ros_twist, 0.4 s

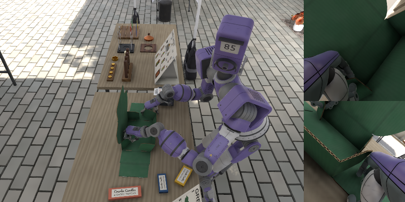R 420 -214 -1, 9 0 -100, 100 3 9, 29, tips 17 16 107, 16 77 107, 6 43 75, -10 40 66. L 577 4 44, 41 -2 -91, -78 50 -36, 0, tips 15 -39 106, 19 -53 109, 7 -46 61, -10 -43 56. Base. Camera 574 856 1108, -12 -73 -67, -99 14 1

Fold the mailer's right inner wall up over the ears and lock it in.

right_twist: {linear: {x: 0.065, y: -0.049, z: 0.002}, angular: {x: 0.00, y: 0.01, z: 0.19}}
right_gripper: {position: 0.028}
right_thumb: {thumb_x: 0.000, thumb_y: 0.000, thumb_z: 0.000}
right_index: {index_x: 0.000, index_y: 0.000, index_z: 0.000}
right_middle: {middle_x: 0.000, middle_y: 0.000, middle_z: 0.000}
right_ring: {ring_x: 0.000, ring_y: 0.000, ring_z: 0.000}
left_twist: {linear: {x: 0.000, y: 0.000, z: 0.000}, angular: {x: 0.00, y: 0.00, z: 0.00}}
left_gripper: {position: 0.000}
left_thumb: {thumb_x: -0.004, thumb_y: 0.001, thumb_z: -0.004}
left_index: {index_x: 0.000, index_y: 0.000, index_z: 0.000}
left_middle: {middle_x: 0.000, middle_y: 0.000, middle_z: 0.000}
left_ring: {ring_x: 0.000, ring_y: 0.000, ring_z: 0.000}
cmd_vel: {linear: {x: 0.000, y: 0.000}, angular: {z: 0.000}}
